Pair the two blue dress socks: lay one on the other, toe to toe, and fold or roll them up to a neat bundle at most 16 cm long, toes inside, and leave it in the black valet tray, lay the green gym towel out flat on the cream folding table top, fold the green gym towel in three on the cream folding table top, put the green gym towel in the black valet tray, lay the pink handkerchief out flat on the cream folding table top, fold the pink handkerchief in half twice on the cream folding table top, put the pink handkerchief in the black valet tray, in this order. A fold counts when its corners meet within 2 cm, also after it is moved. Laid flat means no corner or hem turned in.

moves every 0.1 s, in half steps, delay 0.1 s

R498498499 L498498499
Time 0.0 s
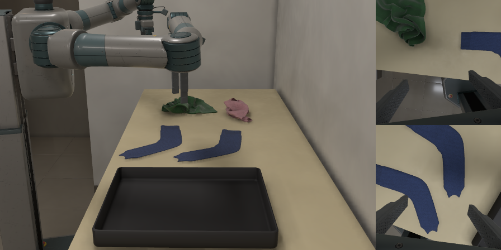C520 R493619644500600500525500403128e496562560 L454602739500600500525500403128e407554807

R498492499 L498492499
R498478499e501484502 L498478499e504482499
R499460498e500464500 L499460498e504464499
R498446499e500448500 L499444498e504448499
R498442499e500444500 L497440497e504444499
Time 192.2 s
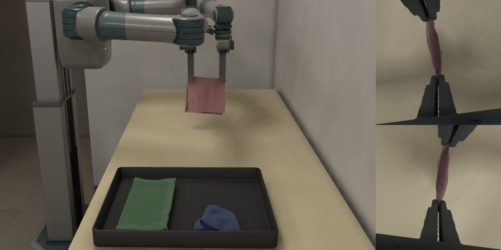C520 R503619710500600500500500400004e500555625 L535619709500600500500500600004e508547790

B503487490
B506476482
B509466474
B511457467
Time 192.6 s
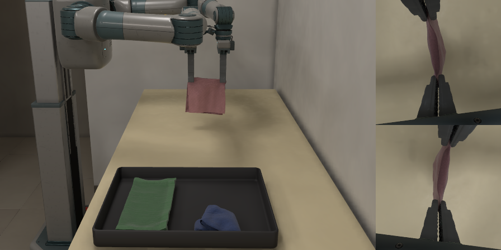C520 R503619700500600500496500400004e498555611 L536619699500600499503501600004e513547775

B512449461
B513442456
B514437452
R496498499 B514433448
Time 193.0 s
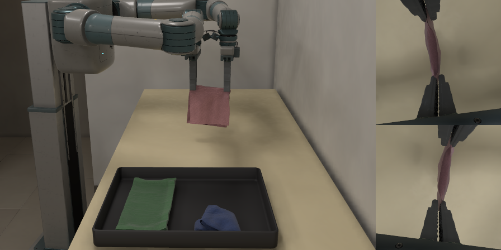C520 R505619664500600500485500401004e488555575 L537619658500600500515500599004e523547736

B514431446
B515429445
B515430446
B515432447
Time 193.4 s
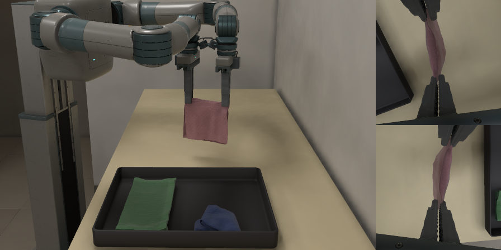C520 R499619616500600500470500405004e469555531 L530619606500600500530500595004e528547685

B514435450
B513440453
B512447459
B511455464
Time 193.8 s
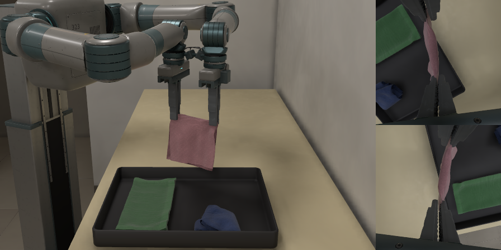C520 R489619579500600501458501409004e452555503 L519619565500600500542500591003e528547650

B509463471
B507472478
B505482486
B502491493
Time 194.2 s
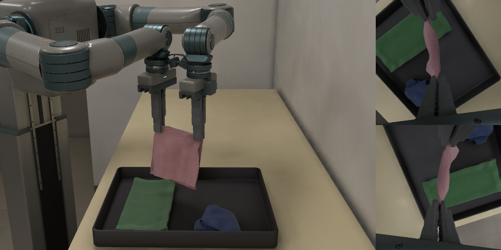C520 R479619552500600501450501414004e434555480 L507619536501600500550500587003e524547619

hold
hold
hold
hold
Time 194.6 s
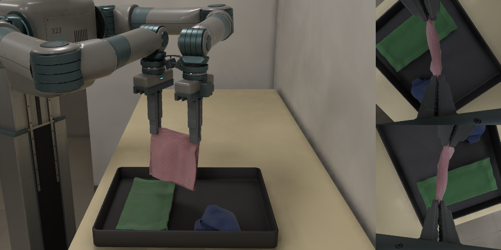C520 R478619552500600500449500414004e433555479 L506619535500600500550500586003e523547618

hold
L498498501
hold
hold
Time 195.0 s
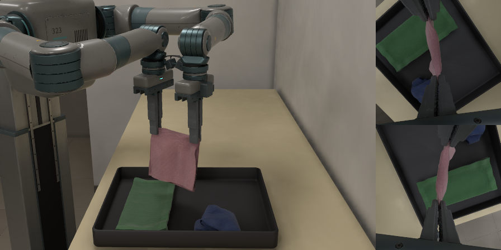C520 R478619551500600500449501414004e433555479 L506619534500600500550500586003e523547618

hold
hold
hold
R499498502
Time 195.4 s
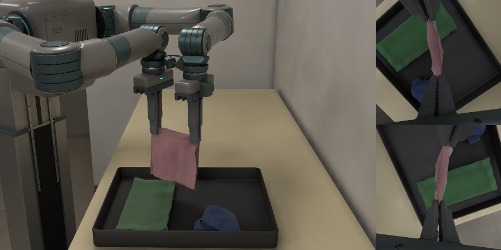C520 R478619551500600500449500414004e433555479 L506619534500600500550500586003e523547618

hold
hold
hold
hold
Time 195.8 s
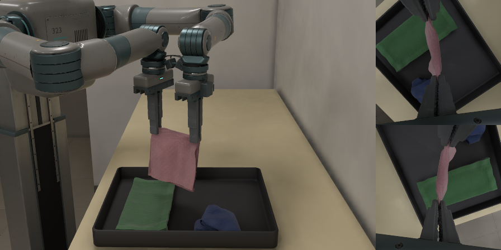C520 R478619551500600500449500414004e433555479 L506619534500600500550500586003e523547618

hold
hold
R507500494500496500500 L508500498500496500500
R516500483500490500500 L519500494500490500500
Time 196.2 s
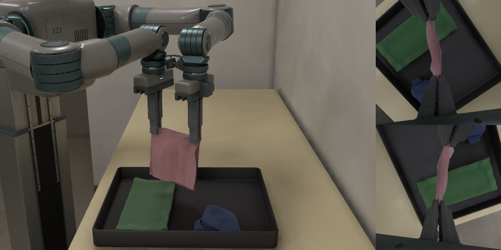C520 R478619551500600500449500414004e433555479 L506619534500600500550500586003e523547618

R534502465500482500500 L540502486500482500500
R550504448500472500500 L560504478500472500500
R567508430500464500500 L579508471500464500500
R579508419500458500500 L592510467499458498500
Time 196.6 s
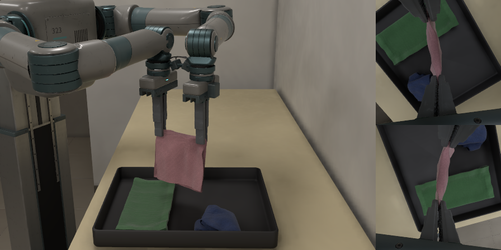C520 R484620545500600501460501408004e432556478 L514620531500600500540500592003e522549616

R585510413499456498500 L598510465499456498500
R584510415499456498500 L598510465499454498500e473510456
R576518424498460499500 L589518468498458499500
R563528438496464499500 L574528476495466497500
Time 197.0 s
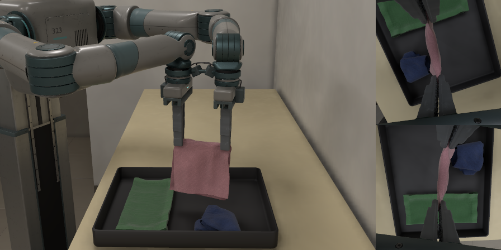C520 R499622530499600501484501401004e432557478 L530622525500600500515500599003e519551609

R545544462491474498500 L553546489491476498500
R529560485489484497500 L532558503489486499500
R515568514487492498500 L517566522487492500500
R504566536487498500500 L507564538487496500500
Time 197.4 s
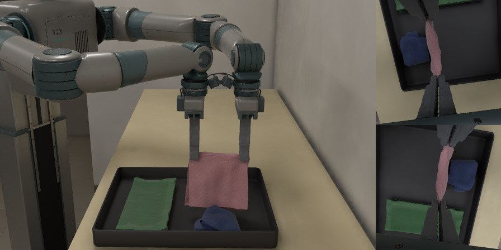C520 R506630523500600497499497400004e435561481 L539630523500600496501504600003e519557610

R501556560487500500500 L503558560489498499500e538534581
R500550577489500499500 L501550575489500499500e541526592
R500548587489500499500 L500546587489500499500
R499550590490500501500 L500550592490500501500
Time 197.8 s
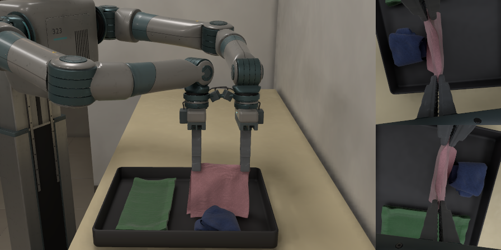C520 R507640533500600490499490400004e442566488 L540640532501599490500510599003e527562626

R500556587488500501500 L500556587488500501500
R501562581487500500500 L499564584488500501500
R500566573487500500500 L500566573485500500500
R498568565487500500500 L499566567485500500500
